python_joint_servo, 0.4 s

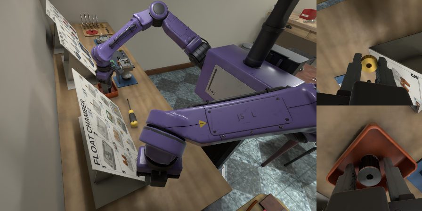R joints 142 51 13 90 -36 -73 68, 513 -441 34, 0 0 -100, -62 -78 0, 47. L joints 144 12 29 84 -3 -83 110, 550 152 174, 0 0 -100, 85 -53 0, 26. Torso joints 679. Base. Camera 658 273 603, -41 -58 -70, -86 50 9
right.servo_j([2.475, 0.885, 0.223, 1.577, -0.625, -1.270, 1.190])
right.gripper.move(0.047)
left.servo_j([2.518, 0.214, 0.502, 1.463, -0.060, -1.443, 1.917])
left.gripper.move(0.026)
torso.move(0.679)
base.move(0.000, 0.000, 0.000)

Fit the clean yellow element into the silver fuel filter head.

right.servo_j([2.504, 0.880, 0.218, 1.577, -0.605, -1.297, 1.194])
right.gripper.move(0.044)
left.servo_j([2.519, 0.214, 0.502, 1.464, -0.060, -1.443, 1.917])
left.gripper.move(0.020)
